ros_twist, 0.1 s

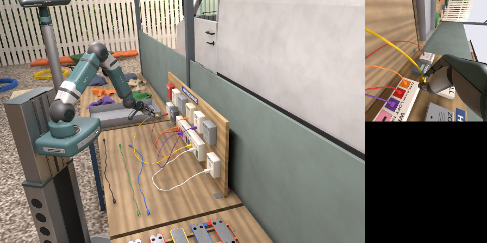R 309 549 241, 71 30 -64, -40 91 -1, 3, tips 15 34 124, 16 60 125, 7 45 63. Base. Camera 939 -1106 964, -24 88 -40, 97 25 -4

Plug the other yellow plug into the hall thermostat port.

twist: {linear: {x: -0.016, y: 0.214, z: 0.079}, angular: {x: 0.04, y: -0.04, z: 0.11}}
gripper: {position: 0.000}
thumb: {thumb_x: 0.000, thumb_y: 0.000, thumb_z: 0.000}
index: {index_x: 0.000, index_y: 0.000, index_z: 0.000}
middle: {middle_x: 0.000, middle_y: 0.000, middle_z: 0.000}
cmd_vel: {linear: {x: 0.000, y: 0.000}, angular: {z: 0.00}}
